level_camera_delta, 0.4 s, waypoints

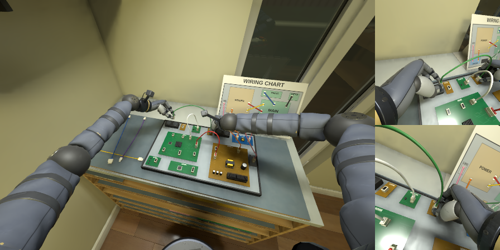R 128 563 517, -27 96 11, 29 -3 96, 0, tips 16 38 124, 16 59 125, 6 45 63, -10 43 56, -22 41 51. L -81 502 567, 66 73 -16, -24 0 -97, 2, tips 16 -34 124, 16 -58 126, 7 -44 66, -10 -42 59, -22 -41 53. Base. Camera 626, 0 71 70, 100 0 0

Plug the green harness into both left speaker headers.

R500504500499500499500t500509497i501490497m500500500r500500500l500500500 L501501501500500500498t500494499i501507498m500500500r500501500l500500501 B500500500
